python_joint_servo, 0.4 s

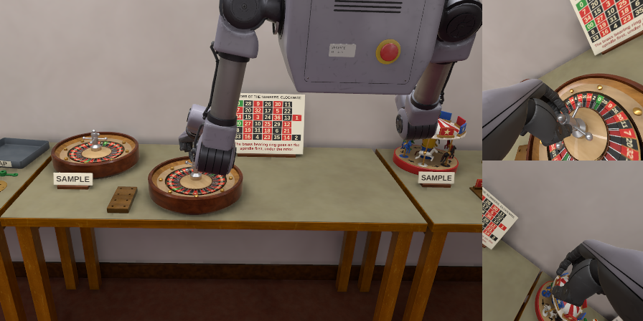R joints 22 8 122 0 -98 0, 532 -329 439, 15 -13 -98, 99 -3 16, 10, tips 15 29 124, 22 64 126, 5 44 74, -11 40 66, -27 38 59. L joints -6 10 95 -5 -55 25, 448 364 128, 0 1 -100, -94 -33 0, 17, tips 15 -31 124, 22 -64 126, 5 -62 125, -12 -42 56, -28 -39 51. Torso joints 658. Base. Camera -889 249 764, 90 -3 -43, -2 -100 3
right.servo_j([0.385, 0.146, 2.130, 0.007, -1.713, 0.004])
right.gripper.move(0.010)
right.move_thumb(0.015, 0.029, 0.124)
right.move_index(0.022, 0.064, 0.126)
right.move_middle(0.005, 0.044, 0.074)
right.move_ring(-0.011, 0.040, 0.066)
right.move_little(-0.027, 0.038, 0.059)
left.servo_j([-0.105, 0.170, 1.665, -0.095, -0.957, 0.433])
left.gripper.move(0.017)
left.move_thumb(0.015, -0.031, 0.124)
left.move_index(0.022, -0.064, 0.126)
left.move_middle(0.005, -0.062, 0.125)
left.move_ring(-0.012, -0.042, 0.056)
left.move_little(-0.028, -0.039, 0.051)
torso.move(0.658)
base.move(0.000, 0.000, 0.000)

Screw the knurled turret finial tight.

right.servo_j([0.384, 0.146, 2.130, 0.006, -1.713, 0.003])
left.servo_j([-0.058, 0.429, 1.651, 0.756, -1.022, -0.570])
left.gripper.move(0.002)
left.move_thumb(0.018, -0.057, 0.114)
left.move_index(0.021, -0.048, 0.120)
left.move_middle(0.005, -0.049, 0.120)
left.move_ring(-0.012, -0.043, 0.056)
left.move_little(-0.027, -0.040, 0.051)
